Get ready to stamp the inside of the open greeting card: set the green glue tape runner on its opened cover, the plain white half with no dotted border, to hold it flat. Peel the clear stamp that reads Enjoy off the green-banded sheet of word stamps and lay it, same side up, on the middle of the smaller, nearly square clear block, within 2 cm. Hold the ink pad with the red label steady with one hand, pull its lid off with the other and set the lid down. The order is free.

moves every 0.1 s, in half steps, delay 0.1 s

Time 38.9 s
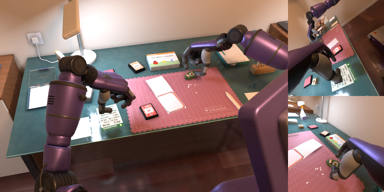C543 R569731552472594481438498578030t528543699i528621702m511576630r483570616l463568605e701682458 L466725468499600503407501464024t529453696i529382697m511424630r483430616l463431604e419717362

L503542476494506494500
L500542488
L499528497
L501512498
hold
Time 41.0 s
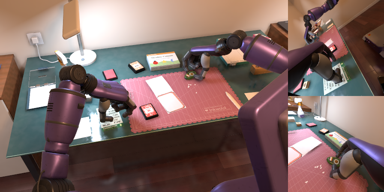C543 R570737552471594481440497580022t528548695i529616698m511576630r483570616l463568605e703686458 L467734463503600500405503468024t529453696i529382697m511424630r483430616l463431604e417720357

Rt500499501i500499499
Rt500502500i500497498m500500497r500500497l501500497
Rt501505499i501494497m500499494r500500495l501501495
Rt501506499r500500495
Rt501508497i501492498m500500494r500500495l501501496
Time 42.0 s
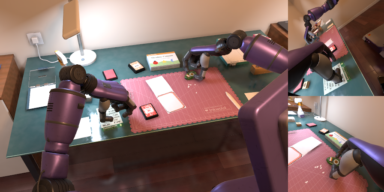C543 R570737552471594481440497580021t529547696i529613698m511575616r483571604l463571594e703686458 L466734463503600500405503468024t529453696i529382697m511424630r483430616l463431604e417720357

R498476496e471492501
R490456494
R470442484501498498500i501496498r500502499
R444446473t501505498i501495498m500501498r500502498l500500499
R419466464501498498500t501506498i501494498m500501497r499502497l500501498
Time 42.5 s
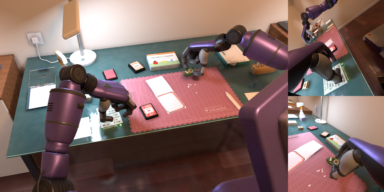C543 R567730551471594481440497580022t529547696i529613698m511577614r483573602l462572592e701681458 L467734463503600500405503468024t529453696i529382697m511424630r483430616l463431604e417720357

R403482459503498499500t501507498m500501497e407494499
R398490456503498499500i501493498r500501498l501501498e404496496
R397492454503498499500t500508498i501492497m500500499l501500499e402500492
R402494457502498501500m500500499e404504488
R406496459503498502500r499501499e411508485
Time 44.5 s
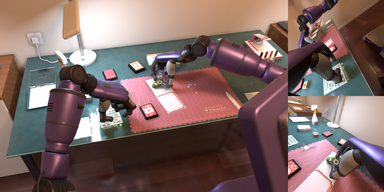C543 R521735532472594480436498577023t529546696i530613699m511579610r482575599l461573590e666680455 L466734463503600500405503468024t529453696i529382697m511424630r483430616l463431604e417720357

Rt499496502i499504500
Rt498493505i498508505m500498509r500499503l502497504
Rt499497504m500499510r500496511l501498505
Rt500498502i499503503m500500511r500499508l501497509
Rt500499501m500500510r500499504l501499506
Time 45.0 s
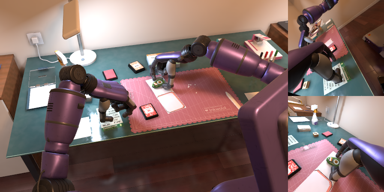C543 R521736532472594480436498577034t527539701i527622703m511577619r483572606l462571594e666680455 L466734463503600500405503468024t529453696i529382697m511424630r483430616l463431604e417720357

R502494497m500499509r500500504
R502476497t499500500l501500503
R502456497503500499500t500503500r500500504
R513438489511502497500r500500504l500500503
R530434478521506496500l500500503e541460506
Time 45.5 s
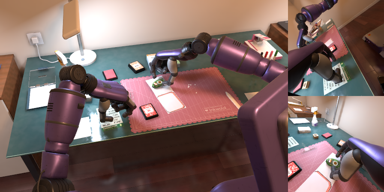C543 R521731532472594480436497577033t527540701i527622703m511576629r483572611l462569601e667678455 L466734464503600500405503468024t529453696i529382697m511424630r483430616l463431604e417720357

R552438468524508496500r500499502l501499502
R571444461521506496500r500499502l501499502
R582458458518504494500
R584466458514502492500
R583466457513502489500e566478496
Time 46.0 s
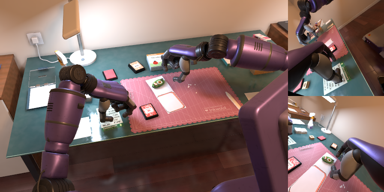C543 R538715525473596507444478580031t527542702i527622703m511576629r483571616l463568605e692665457 L467734464503600500405503468024t529453696i529382697m511424630r483430616l463431604e417720357

R579466459512502488500e559472492
R571472464509502489500
R564480469509502489500
R556482473506502490500
R548482475505502491500
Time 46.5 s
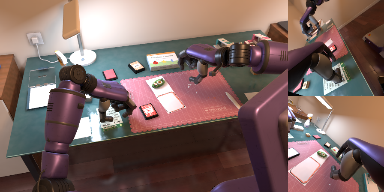C543 R557707516476594524447466578031t527542702i527622703m511576629r483571616l463568605e714658454 L467734464503600500405503468024t529453696i529382697m511424630r483430616l463431604e417720357

R536486480504502490500
R527492486502502492500e501494498
R514496492e496494500
Re489502503
hold
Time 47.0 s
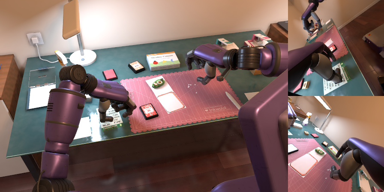C543 R565704512479593530447464577031t527542702i527622703m511576629r483571616l463568605e721655452 L467734463503600500405503468024t529453696i529382697m511424630r483430616l463431604e417720357

hold
L500512496502502501500
L500524496
L500526496
L499518497
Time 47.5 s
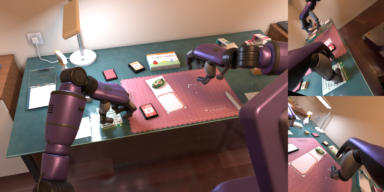C543 R565704512480594528447465577031t527542702i527622703m511576629r483571616l463568605e721655452 L466738463502600501405502469024t529453696i529382697m511424630r483430616l463431604e417721355

L501506498
L501502498
hold
hold
Lt500499501i500504501
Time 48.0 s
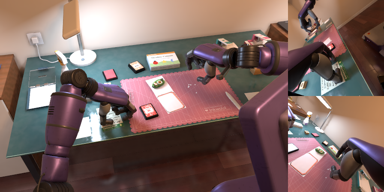C543 R565704512480594528447465577031t527542702i527622703m511576629r483571616l463568605e720655452 L466739463502600501405502469023t529453695i529382697m511424630r483430616l463431604e417722354

Lt500498501
Li500505500
Lt500494500i500506499
Li501506500
Li500505500
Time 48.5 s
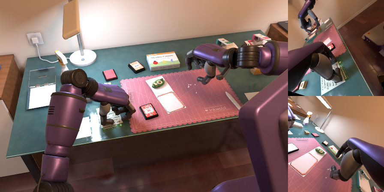C543 R565704512480594528447465577031t527542702i527622703m511576629r483571616l463568605e720655452 L466740463502600501405502469016t529449696i530389698m511424630r483430616l463431604e417722355

Lt500500499i500501499
Lt501498499i501503498m500500496r500499497l500500497
Li501504499m500501494r500500495l501500495
Lt500497500m500501494r500500495l501499495
Lm500500494r500500495l501499496
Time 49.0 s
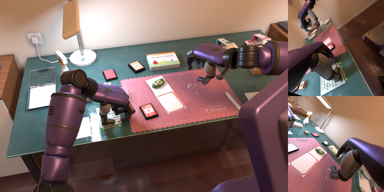C543 R565704512480594528447465577031t527542702i527622703m511576629r483571616l463568605e720655452 L466740463502600501405502469011t530446695i531393697m511424626r483429613l463431601e417723354

Lt500497499i500503499m500500494r500499495l501499496
Lt500496499m500500495r500499495l501499496
Li500504499m500500495r500499495l500499496
Lm500499496r500499496l500499496
Lm500498497r499498497l500499497
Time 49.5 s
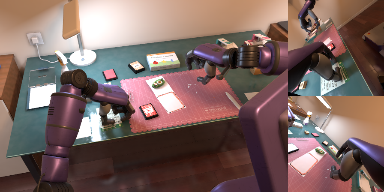C543 R565704512480594528447465577031t527542702i527622703m511576629r483571616l463568605e720655452 L466740463502600501405502469011t529446695i530393697m511425617r483429605l463429594e417722354

L500494500
L500488500m500499498r499498498
L501482498
L500476496t501497499i501502499m500500501r500499500l501500500
L496464495504500500500m500500503r500500502l501501502
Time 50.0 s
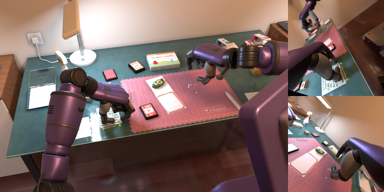C543 R565704512480594528447465577031t527542702i527622703m511576629r483571616l463568605e720655452 L466738463502600501405503469012t529446695i530393698m511422613r482427601l462428591e417722355

L489452495506500501500i500502499m500500504r500501503l501501503
L467448492509502501500t500498500m500501504r500501503l501501503
L445454490511502502500
L418468488511500502500
L402482487511500502500
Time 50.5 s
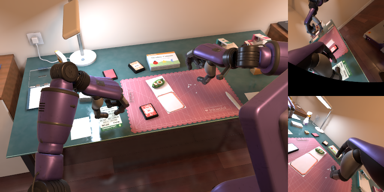C543 R565704512480594528447465577031t527542702i527622703m511576629r483571616l463568605e721655452 L460727462501600508405503470011t529446696i530393698m511424618r483428605l463429595e415717354

L396494486511500502500t500497499i500503499
L393500487510500504500i501504499m500499499
L395500488510500504500t501496499m500499498r500499498l500499499e486486480
L396500486509500505500m500499497r500499497l500499498
L394500485510498506500i501505498m500500497r500499497l500499497
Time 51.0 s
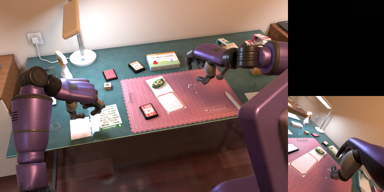C543 R565704512480594528447465577031t527542702i527622703m511576629r483571616l463568605e721655452 L429725460500598519404506471012t529446696i530393698m511423617r483427604l462429594e408714343

L396500486510498506500m500500497r499499497
L399500485510498506500
L404502488507500507500
L413510489507500507500
L426518490507498507500
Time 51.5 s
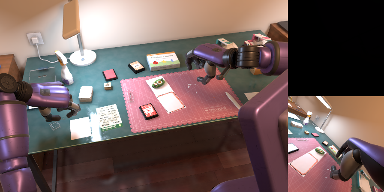C543 R565704512480594528447465577031t527542702i527622703m511576629r483571616l463568605e721655452 L404725458499596528404508472012t530446696i531394698m511423613r482426601l462428592e405710336

L445530490505498508500
L464536494
L483536497
L497532498500498504500
L502522497
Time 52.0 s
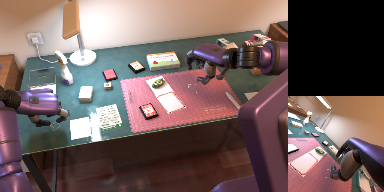C543 R565704512480594528447465577031t527542702i527622703m511576629r483571616l463568605e721655452 L390733457497595532404507472012t530446696i531394698m511423613r482426601l462428592e404711334

L502512497
hold
hold
hold
Li500503499
Lt500499500i500501500
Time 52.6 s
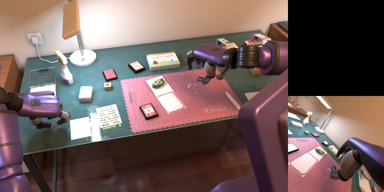C543 R565704512480594528447465577031t527542702i527622703m511576629r483571616l463568605e720655452 L390736457496594533404506472012t530446696i531394698m511423613r482426601l462428592e404713332

L501500498t500501500i500499500
Lt500503500i500498500
Lt500504500i500496500
Lt500504500i499493500m500501507r500501503l500501503
Lm500500510r500500506l500500505
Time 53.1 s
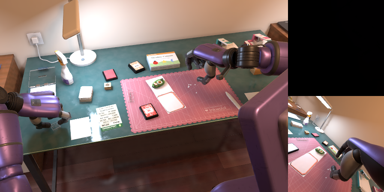C543 R565704512480594528447465577031t527542702i527622703m511576629r483571616l463568605e720655452 L390736457496594532404506472016t529449696i530390698m511423613r482426601l462428592e404713332

Lm499500511r500501507l500500506
Lm499500509r500500506l502503508
Lt500499500
L499494497m500500503r500500504l501502505
L499476497m500500502e505488526
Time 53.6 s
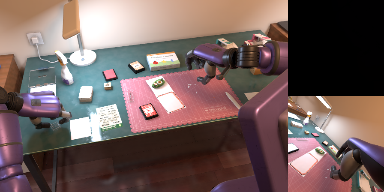C543 R565704512480594528447465577031t527542702i527622703m511576629r483571616l463568605e720655452 L390736457496594532404506472020t529451696i530385698m511424628r482427611l462432602e404713332

L502458497500498500500r500501503
L513454498501484498500
L528462501504470498500r500501502l501500500
L548466501505464496500r500501502
L568458504506464494500r500501501
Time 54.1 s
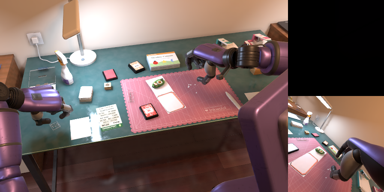C543 R565704512480594528446466577031t527542702i527622703m511576629r483571616l463568605e720655452 L394727457492595531410506457019t529450696i530385698m511424630r482429615l462432604e403711328

L583456506507468493500
L586458508507470493500
L582464508508468491500
L577466507508468491500e499502490
L568468504508472491500e501502498
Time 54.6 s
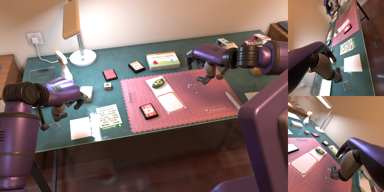C543 R565704512480594528446466577031t527542702i527622703m511576629r483571616l463568605e720655452 L414717460484594529430510429019t529450696i530385698m511424630r482429615l463432604e400711316

L559470503507478493500e502504508
L547480503507484493500e504510516
L536486503506488494500
L519490500503494495500
L508494498
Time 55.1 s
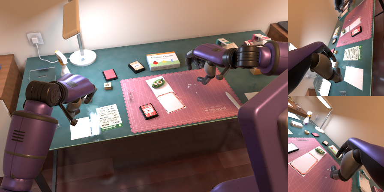C543 R565705513480594528447466577031t527542702i527622703m511576629r483571616l463568605e720655452 L426711461482594529445515418019t529450696i530385698m511424630r482429615l463432604e399708314

L501498498
hold
hold
hold
hold
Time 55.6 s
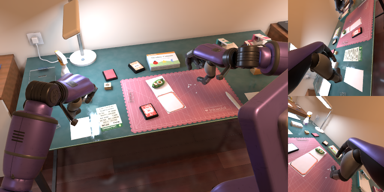C543 R565704512480594528447465577031t527542702i527622703m511576629r483571616l463568605e720655452 L427711461483594529445516418019t529450696i530385698m511424630r482429615l463432604e399709314

hold
hold
hold
hold
hold
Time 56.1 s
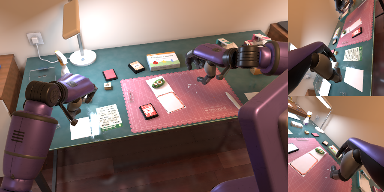C543 R565704512480594528447465577031t527542702i527622703m511576629r483571616l463568605e720655452 L427711461483594529445516418019t529450696i530385698m511424630r482429615l463432604e399709314

hold
hold
hold
hold
hold
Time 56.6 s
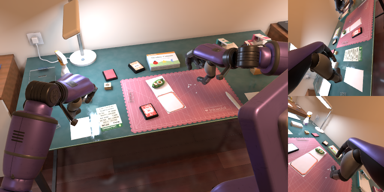C543 R565704512480594528447465577031t527542702i527622703m511576629r483571616l463568605e720655452 L427711461483594529445516418019t529450696i530385698m511424630r482429615l463432604e399709314

done
